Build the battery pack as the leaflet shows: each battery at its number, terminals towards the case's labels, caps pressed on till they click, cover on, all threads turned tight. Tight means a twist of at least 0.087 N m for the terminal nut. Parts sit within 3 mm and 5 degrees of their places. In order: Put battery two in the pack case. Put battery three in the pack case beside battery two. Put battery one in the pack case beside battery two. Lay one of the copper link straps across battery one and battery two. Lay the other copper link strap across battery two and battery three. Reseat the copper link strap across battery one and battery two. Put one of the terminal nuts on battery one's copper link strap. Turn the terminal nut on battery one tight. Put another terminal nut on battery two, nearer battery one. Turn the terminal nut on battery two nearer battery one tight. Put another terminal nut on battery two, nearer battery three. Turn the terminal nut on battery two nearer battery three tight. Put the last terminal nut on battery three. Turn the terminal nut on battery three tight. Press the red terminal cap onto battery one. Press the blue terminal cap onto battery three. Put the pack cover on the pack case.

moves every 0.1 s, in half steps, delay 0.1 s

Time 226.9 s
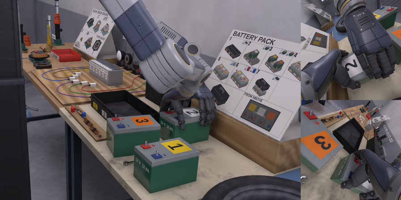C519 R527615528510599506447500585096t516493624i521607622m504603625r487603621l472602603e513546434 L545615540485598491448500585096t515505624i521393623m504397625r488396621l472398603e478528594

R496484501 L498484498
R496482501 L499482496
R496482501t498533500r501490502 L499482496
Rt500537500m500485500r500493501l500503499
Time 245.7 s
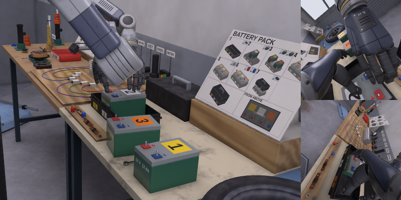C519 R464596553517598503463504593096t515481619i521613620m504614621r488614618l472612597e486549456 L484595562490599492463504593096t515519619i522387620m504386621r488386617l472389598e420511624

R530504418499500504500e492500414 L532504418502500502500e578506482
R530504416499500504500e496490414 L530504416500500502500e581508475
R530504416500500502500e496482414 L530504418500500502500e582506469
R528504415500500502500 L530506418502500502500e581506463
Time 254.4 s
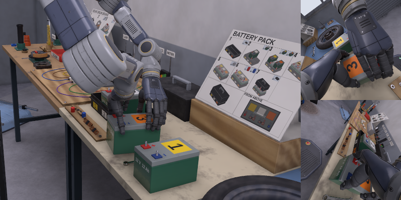C519 R482610506511599505463500593096t517490623i521608623m504600626r488600622l472605601e478538407 L502609514483598494464500593093t514504624i521396623m504396625r487396621l471398604e465522598

Le506494499
Ri500482503m500486499 Le507494497
Rt501532500i500484499m500489498r500498500l500501500 Lt503458499i499518504m501522499r501506501l501502501e507498497
Rt503540489i501470493m500475497 L495518505t503466488i500530496m500532496r500503500l501509504e503506494
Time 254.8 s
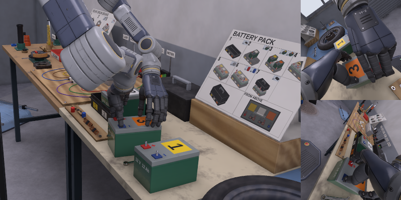C519 R482606506511599506464499593062t516510626i520588628m504588626r488596623l472605601e478537406 L502606513484598493463501593059t516481625i521409626m504405626r487400622l472398604e465521599

Rt502536490i501474493 Lt502474488i500530494m500529496r500503500l501517505e503504496
R500490502500500500500t502535490m500480498r500499499l500498501 L499500504500500500500t502482490i500523493m500524498r500503500l500523504
R498488500t502538490m501485497l500497502 Lt501488494i500516495m500517499r500503500l500525501
Rt499529489i499483496m501487497r500498500l500498501 Lt500493497r500504500l500521500
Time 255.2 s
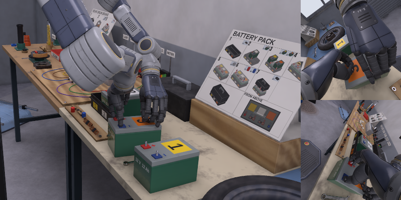C519 R482605506512599505465499594030t519525624i521570625m503569624r488594623l472605602e478537405 L503607513485598492463502593000t518448614i521439622m504437622r488403622l473416609e465521599

Rt501513495i500489498m501488498r500496500l500501500 Lt500492497i500512497m500509499r500503500l500514500
Rt500508497i500490498m501490498r500496500l500498501 Lt501490496i499513496m500506499r500504500l500509500
R498512498t501509497i500489497m500492499r500496500l500498501 Lt501490496l500506500
Rt501509496i499488496r500496500l499500500 Lt500497499i499509498m500502501r500502500l500505500
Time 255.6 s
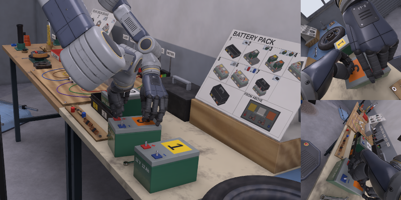C519 R482604506512599506464499593000t518549616i521558623m505554621r488590622l472604603e478537405 L503607513485598492463502593000t518447615i521441623m504449621r488407622l472437609e465521599

Rt498484508i500503503m499502504r500496500l500500501 Lt499503502i500506499m500500502r500501500l500504500
Rt497484508m500502504r500496500 Lt498510504i501503500m500498502r500500499l500504500
Ri501501502m500501503r500496500 Lt498516506i501498501m500497502r500499499
Rt499496502i500497501m500497501r500495500l500496502 Lt498515505m500497502
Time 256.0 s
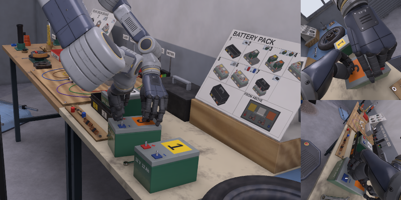C519 R482606506512599506464499593001t516540622i521559625m504553624r488586622l472602603e478537405 L503607513484598492463501593000t517449617i521441624m504450623r488407622l472443609e465521599

Rt500501500i500495500r500496500l500496502 Lr500501500
Rt500503500i500493499r499495500l500495502 Lt501492497i499505498m500501500r500503500
Ri500494499r499495500l500495502 Lt503475489i499514495m500505498r500505501
Rr500495500l500495502 Lt503479492i499511496m500504498
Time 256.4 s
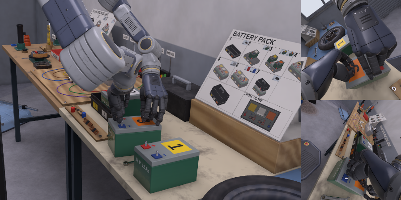C519 R482606506512599506464499593001t515536624i521555626m504551625r488581622l473596607e478537405 L503607513484598492463501593003t515462622i521440625m504449623r488406621l472445609e465520599

Rt500503500i500498500r500494500l500494501 Lt501489496i500506498r500504500
Rr500494500l500495501 Lt500500501i500502499m501500500r500502500
Rt500503500r500494500l500497500 Lt499508503i500499501m500498502r500501500l501501500
Rt500503500r500494500l499501499 Lt499512504i500496502m500497502r500501500
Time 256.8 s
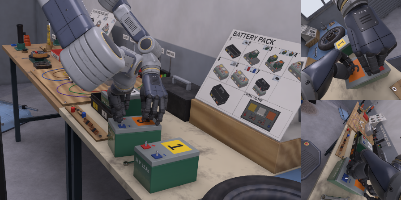C519 R482606506512599506464499593000t515539624i521551625m504550625r487573622l473585610e478537405 L503607513485599492463502593000t516452619i521443624m504451623r488410621l472445609e465521599

Rt500504500r500494500l499503498 Lr500501500
Rt501508497i499494498m500498499r500489500l499497498 Lt500499499i500502499m500500501r500502500l500501500
Rt503523490i498486495m501494497r500483499l499489498 Lt502480491i499512495m500504498r500504500
Rt503525488i498485493m501493496l499480498 Lt503473487i499516494m500506497r500505500
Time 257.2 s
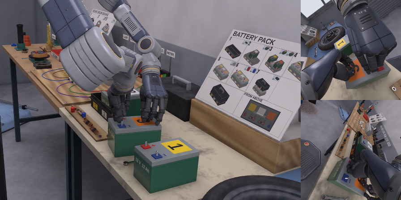C519 R482606506512599506464499593000t515541625i521552626m504550625r488565622l473583611e478537405 L503607513485599492463502593002t515462622i521440625m504450624r488410621l473446609e465520599

Rt502515494i499490496m500496498l500477499 Lt503478489i499512495r500505500
Rt502505498i502495498m500499499r500497500l500481500 Lt502488494i500509496m501503498
Rt502500499i503497499m499500500l501489500 Lt501497499i500506498m501501500l500501500
Rt501499499i501498499 Lt500505502i500501500m500499501
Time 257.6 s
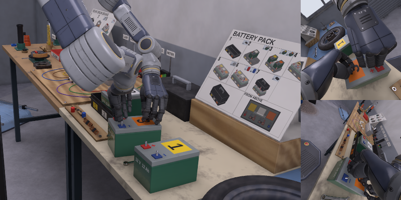C519 R482606506512599506464499593000t514544623i520552626m504549625r487551621l472557610e478537405 L503607513485599492463502593000t516450618i521444624m504452623r488414621l472446609e465521599

Ri500498499 Lt498513504i500497502m500497502r500501500
Li500497501
R502490502t500490502i501510502m499512503r499511503l497510502 L502496502t498519505i500488503m499488504r499495500l497490502
R508480503498502500500t500467503i501538503m497538504r498539503l494532501 L508490503502504500500t498535504i500471502m499460504r499484499l494468501
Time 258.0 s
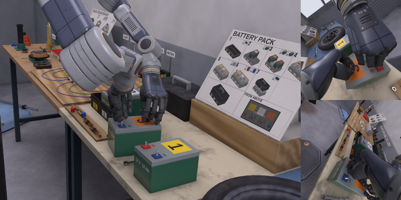C519 R482606506512599506464499593000t514541623i521551625m503549625r487551622l472553609e478537405 L503607513485599492463502593000t515459622i521441626m504451624r488415621l472447609e465521599

R508480501t500442497i501557497m500558498r498557497l498552490 L508490503502504500500t500554497i500452496m499445499r500473496l498447491
R506486501498502500500t500447493i499551492m502552493r500551492l502546486 L504494503t500551493i500455492m500448494r500477496l502454486
R506494499t501454490i498536489r502530492 L504496503t501531492m501467492r500485496
R502498498t500477491i499513494m502513495r502512495l503512492 L502496500i500489495m501485494l503489492
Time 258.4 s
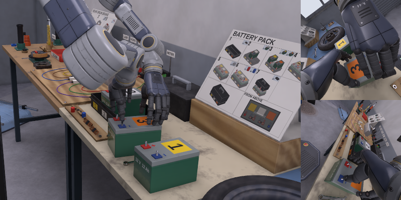C519 R483602507512599504465500594090t515498625i522603625m502603626r485603622l469601604e479536406 L504605514484599493465501594096t514510623i522396624m503399625r487391619l469399604e466520599

Rt501495497i500503497 Lm501495498
Rt500501500 Li499500499l501497498
hold
hold
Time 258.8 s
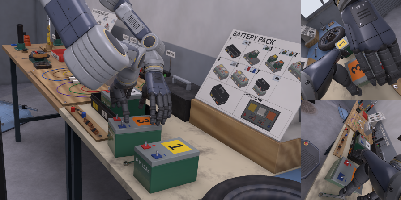C519 R484602506512599504465500594096t516478617i521614619m504615621r487615617l472612596e480536406 L505605514484599493465501594096t515521618i522386619m504384620r487385617l472388596e466520599

R496514499 L498510500
R496530499 L498522500
R498538500 L496530499502502502500
R498542500 L496532501
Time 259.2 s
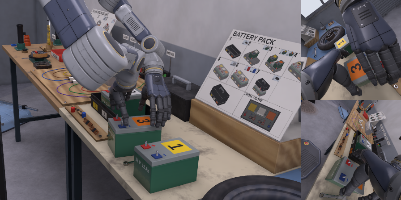C519 R484605506512599504465500594096t516479618i521614618m504615621r487615617l472613596e479537406 L505607514484599493465501594096t515521618i521386619m504384620r487385617l472387596e465522598

R496538499500498502500 L498526502500500500500
R496528501 L498518500
R498514500 L498510500
hold
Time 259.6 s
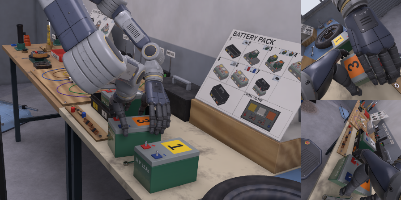C519 R483613506511599504465500593096t516479618i521614618m504615621r487615617l472613596e479539408 L504613514483598494466500594096t515521618i521386619m504384620r487385617l472387596e464526596

hold
R498500500
Rt500503503i500499502m500495503r500496503l500495504 Lt500494503i500504503m500505503r500504502l500505504
Rt500504503i500498502m500494503r500495503l500494505 Li500505503m500506503r500505503
Ri500496502m500494503r500495503 Lt500494503i500506504m500506503l500505504
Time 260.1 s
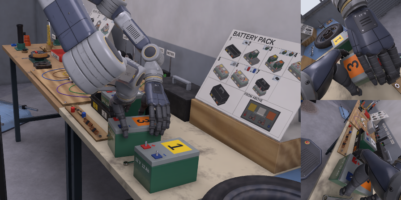C519 R484614506511599504465500594096t515479618i521614619m504615621r487615617l472612597e478539408 L504614514483598494466500594096t515521619i521386620m504385621r487386617l472388597e464526596

Rt500507503i500493503m500494502r500494503l500495503 Lt500496503i500508504m500506503r500504503l500504503
Ri500495503m500495502r500495502l500494503 Lt500497502m500505502r500504502l500506504
Ri500498502m500495501r500495501 Lt500496502i500502501m500505502r500505502
Rt499500500i500497502m500496501r500495500l500499501 Lt500498501m500505500r500506501l500504502
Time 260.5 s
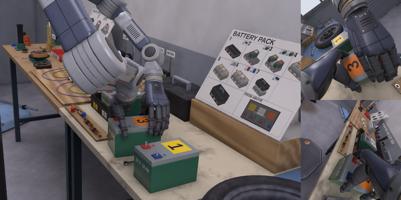C519 R484614506511599504465500594096t515486622i521608623m504606625r487607621l472603603e478539408 L505613514483598494465500594096t515516622i521392623m504394625r487392621l472396602e464526596

Rt500498499i500499500m500495500r500494500 Lm500505500r500505500l500503502
Ri500499500m500495500r500494500 Lr500505500
Rm500495500r500494500l501498501 Lt500496501i500504502m499500500r500504500
Rt500501500m499500500r500499500l501496502 Lt500481504i500512504m500504500l500502501
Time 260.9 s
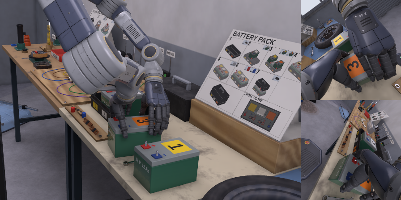C519 R484614506511599504465500594096t515485621i521607623m504601625r487601621l472603603e478539408 L504614514483598494465500594096t515515622i521390623m505398625r487398621l472399604e464526596

Rt500516504i500493502m500496500r500498501 Lt501465505i500520506m500509501r500505501
Rt500533505i499484504m500491501 Lt501455503i500526506m500514501r500507501
Rt501544502i499478504m500487500r500495501 Lr500508501
Rm500486500r500492501 Lt501455502i499529506m500517500l501502501
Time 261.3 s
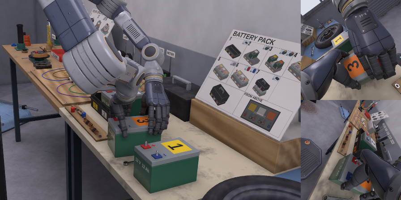C519 R484614506511599504464500593096t515491623i521604624m504600625r487601621l473599605e478539408 L504613514483598494466500594096t515509624i521393624m504399626r487399621l472401605e464526596

Rt502541503i499479505m500483500l500498501
Rr501491501 Li499528505
hold
Rm500485500r501493501
R498502500500502498500 L495502503t501452502i499528505m500514499r501506501
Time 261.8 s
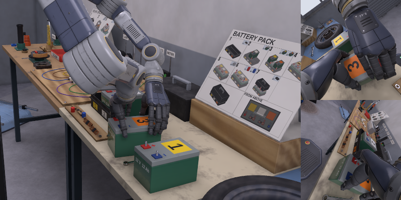C519 R483613506510599504464500593096t515489623i521606624m504600626r487600622l473597606e479539408 L505613514483598494466500594096t515511623i521393624m504400626r487400622l473403606e464526596

R498498500 L495500503
R498494502 L495496503
R500490502 L495492503
R498488502 L495488503
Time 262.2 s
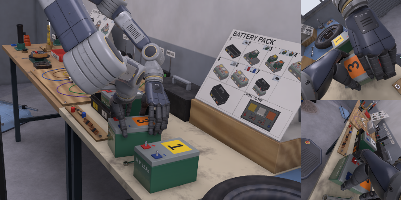C519 R484613506511599503464501593096t515489623i521606624m504600626r488600622l473597606e479539408 L504613514483598494465500594096t515511623i521393624m504400626r487400622l473403606e464526596

R498484502 L497486504
R498482502 L497484504
Rt501545502i499476505m500485499r500494501 L497482504
hold
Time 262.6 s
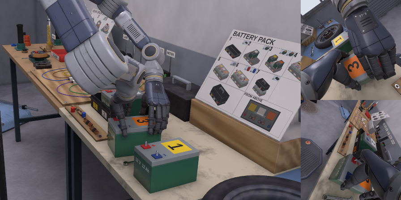C519 R484613506511599503464501593096t515490624i521606624m504600626r488601622l473597606e479539408 L504613514483598494465500594096t515511623i520393624m503400626r487400622l473403606e464526596

hold
L498484500
Rr500494501 Le506486501
R498482502 L498482500
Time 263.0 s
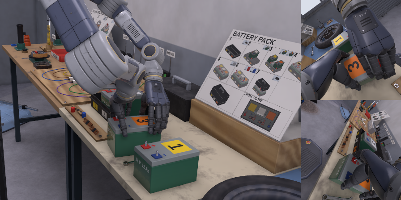C519 R484613506511599503464501593096t515491624i522607624m504601626r488602622l473597606e479539408 L504613514483598494465500594096t515511623i520393624m503400626r487400622l473403606e465525596

R498480502
L498480500
R500478502 L500478500
hold
